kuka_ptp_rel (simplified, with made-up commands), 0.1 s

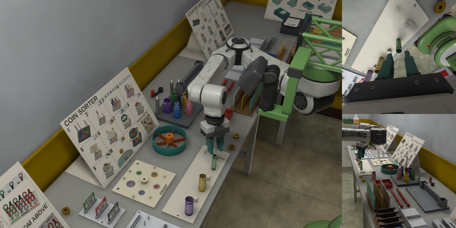R joints 33 91 -91 125 -84 83 129, 604 174 117, -10 8 -99, -62 -78 0, 29. Torso joints 334. Base. Camera 275 1164 1098, 36 -70 -62, -89 -45 -1

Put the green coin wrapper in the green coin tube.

PTP_REL {A1 -0.05, A2 -0.34, A3 -0.54, A4 -0.04, A5 -0.58, A6 -0.25, A7 -0.01}
